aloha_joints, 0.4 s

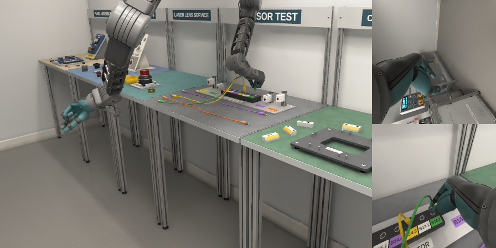R joints 21 54 -108 104 -150 94 73, 54 -412 88, 28 -53 -80, -89 -46 0, 0, tips 16 37 125, 15 59 127, 7 46 62, -10 43 55. L joints 8 49 -57 82 -44 -48 53, 471 436 100, 35 73 -58, -90 43 0, 15, tips 15 -26 124, 15 -68 126, 6 -44 75, -10 -40 66. Torso joints 673. Base. Camera -573 1277 539, 50 -80 -34, -86 -51 -6
[0.144, 0.848, -0.999, 1.424, -0.762, -0.835, 0.924, 0.16, 0.015, -0.026, 0.124, 0.015, -0.068, 0.126, 0.006, -0.044, 0.075, -0.010, -0.040, 0.066, 0.359, 0.936, -1.888, 1.820, -2.619, 1.648, 1.274, 0.00, 0.016, 0.037, 0.125, 0.015, 0.059, 0.127, 0.007, 0.046, 0.062, -0.010, 0.043, 0.055, 0.673, 0.000, 0.000, 0.000]

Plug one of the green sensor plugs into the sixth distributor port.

[0.144, 0.848, -0.999, 1.424, -0.762, -0.834, 0.925, 0.15, 0.015, -0.026, 0.125, 0.015, -0.068, 0.126, 0.006, -0.044, 0.074, -0.010, -0.040, 0.066, 0.359, 0.934, -1.887, 1.814, -2.615, 1.640, 1.264, 0.00, 0.018, 0.052, 0.120, 0.019, 0.043, 0.122, 0.007, 0.046, 0.062, -0.010, 0.043, 0.055, 0.673, 0.000, 0.000, 0.000]
